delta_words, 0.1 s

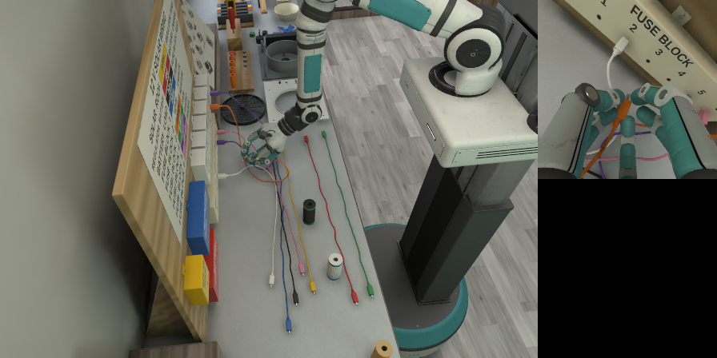R -113 940 904, -77 61 -16, 0 25 97, 23, tips 0 -19 147, 18 -6 146, 11 15 146, -11 17 147, -19 -7 147. Base. Camera 1059, -4 76 65, 100 5 0

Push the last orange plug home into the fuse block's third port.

R left 35 down 6 near 3 tipaway 1 cw 4 close 15t500500500i500500500m500500500r498486495l506513495 B500500500
